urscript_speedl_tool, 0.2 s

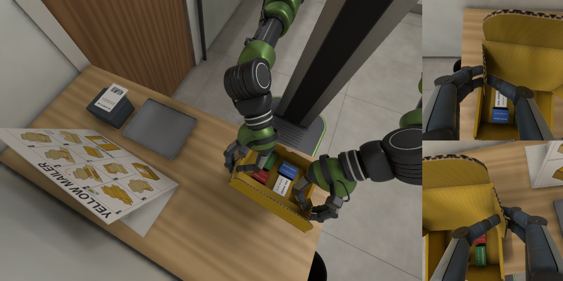R 54 509 140, -29 85 -44, -84 -1 54, 0, tips 0 6 138, 12 18 145, -12 20 145. L 199 509 46, -28 85 -45, -85 1 53, 0, tips 0 -6 137, 12 -22 145, -12 -20 144. Base. Camera 670, -4 91 41, 100 5 0

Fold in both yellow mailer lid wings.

speedl(in_tool([0.000, 0.000, 0.000, 0.00, 0.00, 0.00]), a=5) # right
rq_move(255) # right
set_thumb([0.000, 0.000, 0.000]) # right
set_index([0.000, -0.005, -0.003]) # right
set_middle([0.000, 0.000, 0.000]) # right
speedl(in_tool([0.000, 0.000, 0.000, 0.00, 0.00, 0.00]), a=5) # left
rq_move(255) # left
set_thumb([0.000, 0.000, 0.000]) # left
set_index([0.000, 0.000, 0.000]) # left
set_middle([0.000, 0.000, 0.000]) # left
set_base([0.000, 0.000, 0.00])
